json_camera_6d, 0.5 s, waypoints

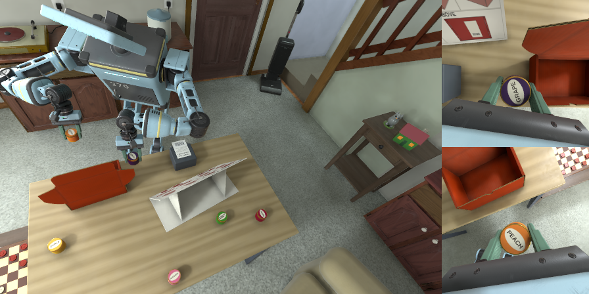R -699 -52 1066, -7 84 54, -95 11 -30, 51. L -412 58 1062, -6 84 54, -96 11 -28, 51. Base. Camera 1075, 17 -61 -78
{"right": {"position": [-0.699, -0.052, 1.066], "rotation": [0.312, 0.531, -0.788, -0.947, 0.109, -0.302], "gripper": 0.051}, "left": {"position": [-0.412, 0.058, 1.062], "rotation": [0.289, 0.537, -0.793, -0.955, 0.107, -0.276], "gripper": 0.051}, "base": [0.000, 0.000, 0.000]}

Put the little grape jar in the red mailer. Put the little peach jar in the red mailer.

{"right": {"position": [-0.699, -0.052, 1.066], "rotation": [0.312, 0.531, -0.788, -0.947, 0.109, -0.301], "gripper": 0.041}, "left": {"position": [-0.520, 0.140, 1.013], "rotation": [0.346, 0.524, -0.778, -0.937, 0.152, -0.314], "gripper": 0.043}, "base": [0.000, 0.000, 0.000]}
